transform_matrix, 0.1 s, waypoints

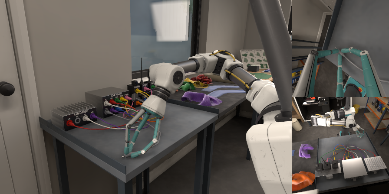R 511 123 13, 12 57 -81, -17 -79 -59, 11, tips 0 -13 199, 11 4 199, -11 4 199. Base. Camera 88 522 357, 64 -72 -26, -75 -66 0
matrix: 0.977 -0.174 0.123 0.511 -0.213 -0.790 0.575 0.123 -0.003 -0.588 -0.809 0.013; gripper: 0.011; thumb: 0.000 -0.013 0.199; index: 0.011 0.004 0.199; middle: -0.011 0.004 0.199
base: 0.000 0.000 0.000

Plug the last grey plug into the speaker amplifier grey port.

matrix: 0.984 -0.147 0.102 0.519 -0.179 -0.795 0.580 0.155 -0.004 -0.588 -0.809 0.012; gripper: 0.008; thumb: 0.000 -0.011 0.199; index: 0.009 0.004 0.199; middle: -0.009 0.005 0.199
